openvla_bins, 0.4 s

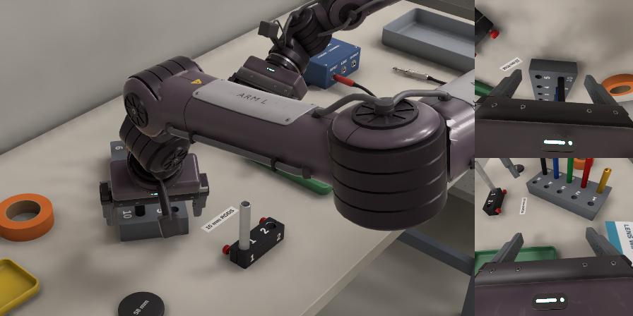R 4 -50 1255, -56 80 -23, -76 -38 53, 110. L -116 75 1059, -11 48 87, -98 9 -17, 110. Camera 728, 2 -82 -57

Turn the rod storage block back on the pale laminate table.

128 128 128 128 128 128 255 131 118 107 128 128 128 255
